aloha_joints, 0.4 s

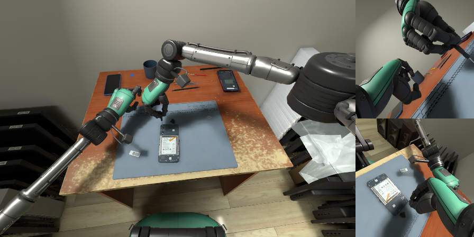R joints 90 13 -92 71 108 -71 -54, 480 63 843, -3 -19 -98, -33 93 -17, 0, tips 16 37 124, 21 50 122, 4 49 119, -9 33 67, -19 34 62. L joints 10 38 -23 106 -14 -4 41, 578 161 825, 74 -24 -63, -54 37 -76, 10, tips 17 -29 107, 18 -65 108, 7 -44 74, -10 -41 65, -21 -40 59. Torso joints 217. Base. Head 0 44. Camera 148 0 1258, 60 0 -80, 0 -100 0
[0.171, 0.671, -0.394, 1.842, -0.242, -0.061, 0.720, 0.11, 0.017, -0.029, 0.107, 0.018, -0.065, 0.108, 0.007, -0.044, 0.074, -0.010, -0.041, 0.065, -0.021, -0.040, 0.059, 1.579, 0.224, -1.603, 1.247, 1.893, -1.237, -0.943, 0.00, 0.016, 0.037, 0.124, 0.021, 0.050, 0.122, 0.004, 0.049, 0.119, -0.009, 0.033, 0.067, -0.019, 0.034, 0.062, 0.217, 0.000, 0.000, 0.000, 0.003, 0.766]

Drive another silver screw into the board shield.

[0.172, 0.674, -0.394, 1.845, -0.240, -0.064, 0.721, 0.11, 0.017, -0.029, 0.107, 0.018, -0.065, 0.108, 0.007, -0.044, 0.074, -0.010, -0.041, 0.065, -0.021, -0.040, 0.059, 1.604, 0.251, -1.640, 1.291, 1.900, -1.174, -0.853, 0.00, 0.016, 0.044, 0.122, 0.020, 0.047, 0.121, 0.005, 0.046, 0.118, -0.009, 0.032, 0.068, -0.019, 0.033, 0.063, 0.216, 0.000, 0.000, 0.000, 0.004, 0.766]
